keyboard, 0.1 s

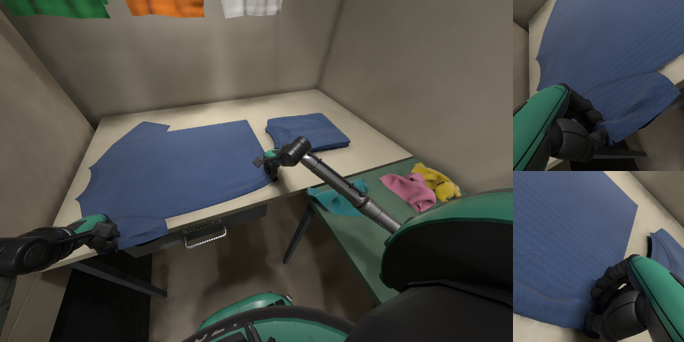R 65 488 442, 0 100 1, -34 -1 94, 21, tips 15 29 125, 20 64 125, 4 65 126, -12 63 122, -28 65 109. L -360 465 164, 2 100 -7, 35 -7 -93, 0, tips 15 -46 122, 19 -60 126, 3 -53 124, -12 -50 122, -28 -52 109. Base. Head -20 43. Camera 1346, 2 73 68, 100 -3 0

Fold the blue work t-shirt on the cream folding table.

R> d1 s2 z18 thumb 0 -2 0 index 0 2 0 middle 0 1 0 ring 0 1 0 little 0 1 0
